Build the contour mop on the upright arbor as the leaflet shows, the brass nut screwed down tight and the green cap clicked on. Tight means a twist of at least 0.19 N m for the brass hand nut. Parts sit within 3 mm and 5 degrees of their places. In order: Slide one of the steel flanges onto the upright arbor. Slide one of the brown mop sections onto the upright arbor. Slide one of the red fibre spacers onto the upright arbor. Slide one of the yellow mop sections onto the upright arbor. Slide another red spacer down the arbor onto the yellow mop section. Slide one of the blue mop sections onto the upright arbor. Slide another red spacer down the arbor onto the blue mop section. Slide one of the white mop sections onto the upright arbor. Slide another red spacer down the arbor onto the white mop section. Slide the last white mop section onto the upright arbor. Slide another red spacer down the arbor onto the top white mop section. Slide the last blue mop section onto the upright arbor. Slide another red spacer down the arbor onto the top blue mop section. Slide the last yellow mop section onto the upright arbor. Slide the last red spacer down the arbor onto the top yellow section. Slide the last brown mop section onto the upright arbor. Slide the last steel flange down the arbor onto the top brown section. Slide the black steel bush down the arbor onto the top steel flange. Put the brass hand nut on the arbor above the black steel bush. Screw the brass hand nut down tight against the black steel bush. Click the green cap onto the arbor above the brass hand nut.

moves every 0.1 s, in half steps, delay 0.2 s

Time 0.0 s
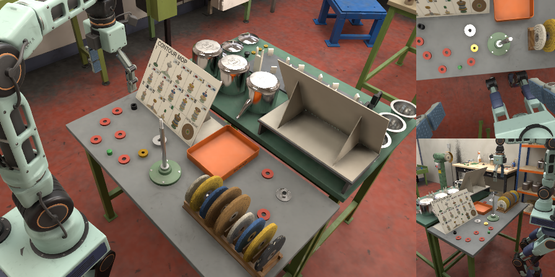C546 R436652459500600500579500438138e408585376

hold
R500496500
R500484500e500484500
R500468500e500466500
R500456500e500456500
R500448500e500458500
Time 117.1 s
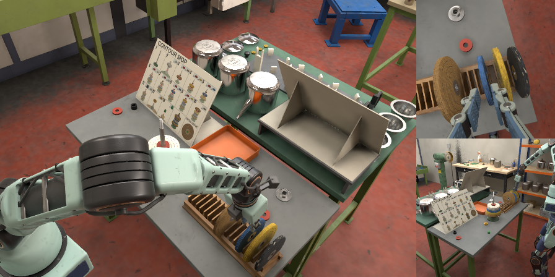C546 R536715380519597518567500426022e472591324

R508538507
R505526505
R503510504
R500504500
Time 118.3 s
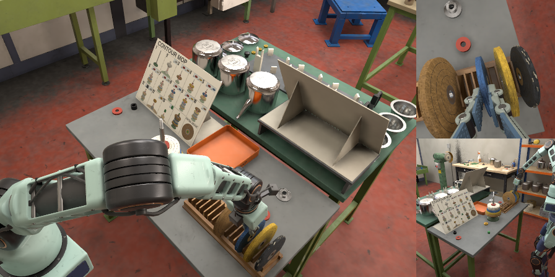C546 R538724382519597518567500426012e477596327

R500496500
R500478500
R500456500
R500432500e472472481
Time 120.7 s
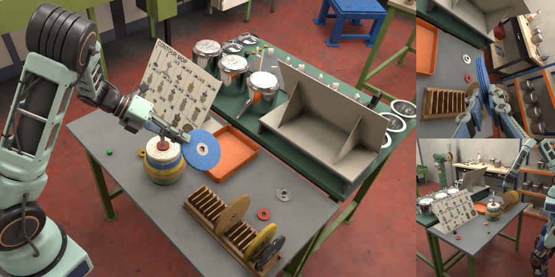C546 R485681431587548489543415468011e440576385

R426502564481490469500e451572598
R424502567481490469500e419566592
R424502567481490469500e392556580
R431504561482490471500e382552561
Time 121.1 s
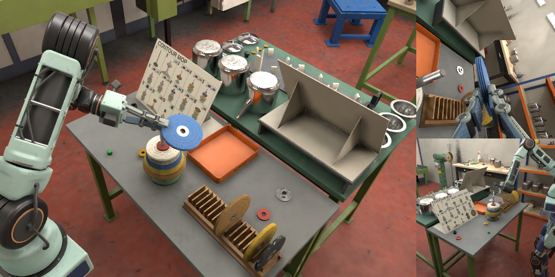C546 R470681444595529489527405482011e434591407

R436508556483490475500e381554547
R452514543488492480500e406546532
R470514525493494487500e437536519
R490510510497496495500e469518508
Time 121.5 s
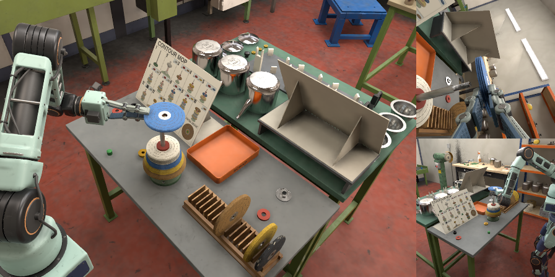C546 R455682458600506493506400496011e409604422

R496504503498498498500
R500500500
hold
R500502500
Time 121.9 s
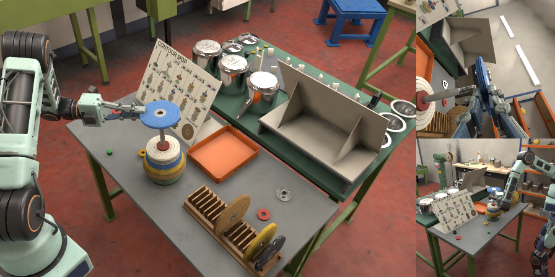C546 R451684461600500495500400500011e400609425

R502512502e486508503
R503524504e475516505
R498532502e480526510
R498538500
R500546500
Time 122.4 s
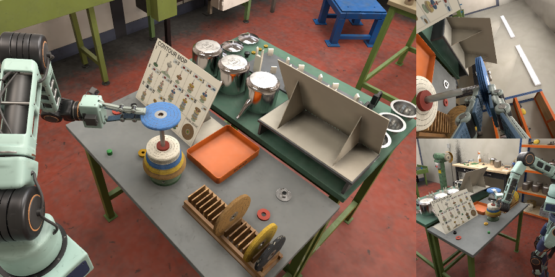C546 R451687461600500495500400500011e398611425

R502554500
R500564500
R500570498
R502572500
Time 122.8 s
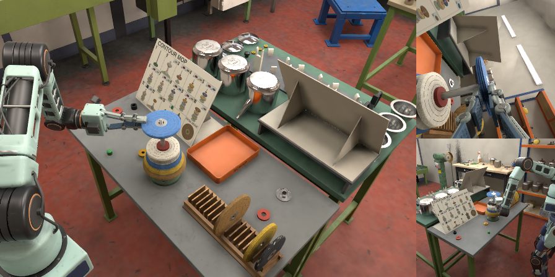C546 R451696462600500495500400500011e396619429

R500566500
R500552498
R500536500
R500516500
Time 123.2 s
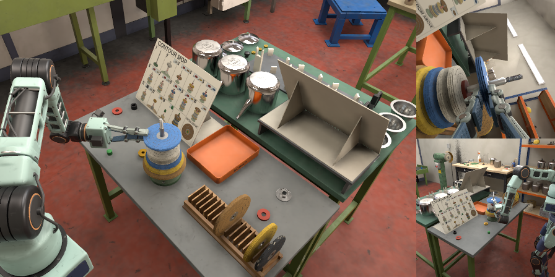C546 R451712462600499495500400500011e395632432

R500504500
hold
hold
R500498500500500500514
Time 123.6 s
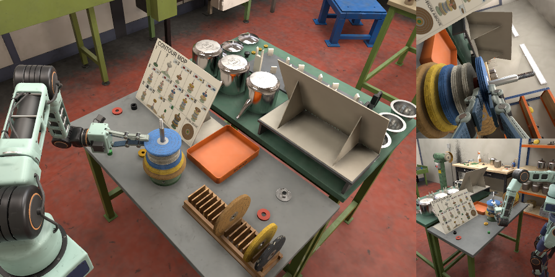C546 R451717462600500495500400500011e394637433

R496496499500500500506
R480496500
R462498502
R455498501504502499500e462504494
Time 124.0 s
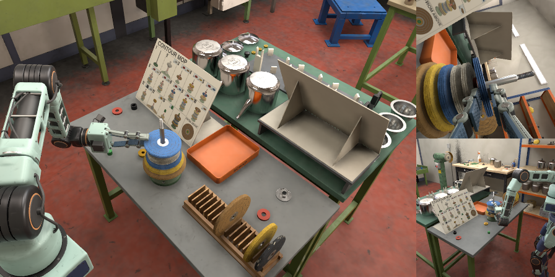C546 R451717461600500495500400500018e394636433

R460496496508506500540e464500493
R473488477517512505540
R487478458524518505540
R503468438528520506540
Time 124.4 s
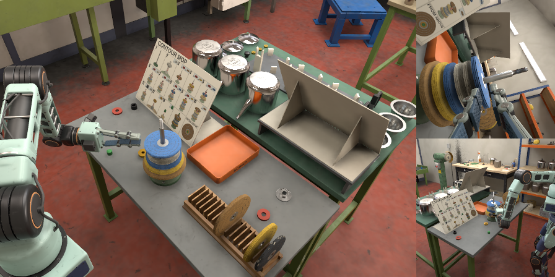C546 R442716461600500494500400497018e388636432

R514462430530522506500
R530462428531522504500
R545466431531522504500
R561470438529524504500
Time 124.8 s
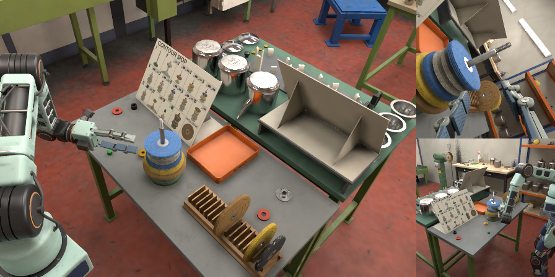C546 R442710449598508481503403477065e390625430

R575472446529524502500e559444482
R586478452531524502500
R591482457531522504500
R591484459529522502500
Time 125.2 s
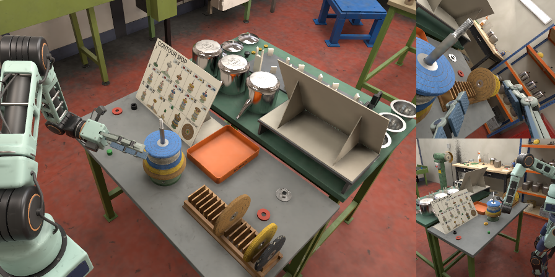C546 R452704437594515470501410457065e400611426

R592484461529522502500
R593488464529522502500
R594490468529524502500
R594496472529524502500e564478472
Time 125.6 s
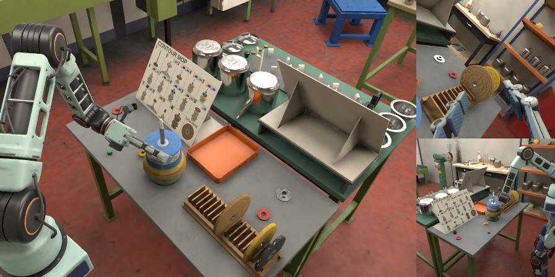C546 R474700426587526458492423436065e412601420

R594500479529524502500
R597506486527524501500
R597514494526524499500
R598522500526526499500
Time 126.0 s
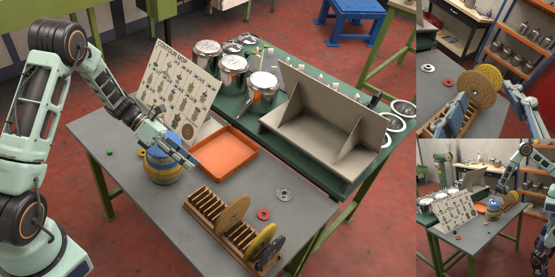C546 R492698421579536450482437425065e426596415

R600528502524526499500
R601532504522524499500
R599536504522522497500
R598540502522520497500
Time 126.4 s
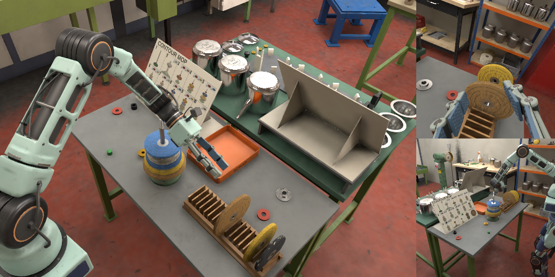C546 R517703420567548443463455419065e439602413

R598544500522520497500e569564490
R595550497522522496500e572574485
R589558494522522496500
R574566491523524495500
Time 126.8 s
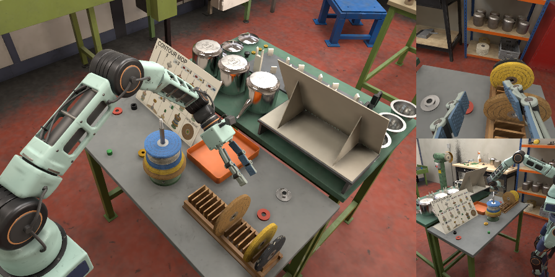C546 R536710420558555440450466420065e455615412

R557570488525524495500
R536576486525524495500
R516576489523524495500
R502572489523526495500
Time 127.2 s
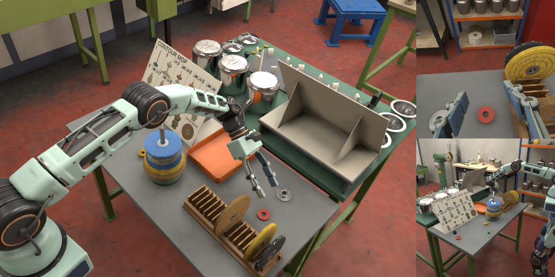C546 R556725418547565440432483429065e468635408

R494564493524524497500
R495544495518518498500
R496526499512512500500
R498512500
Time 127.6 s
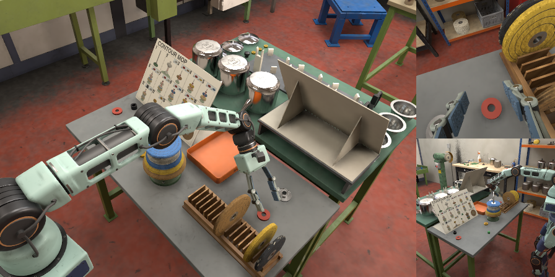C546 R557740415537574444419497442065e473646405

R500504500
hold
hold
R500512502
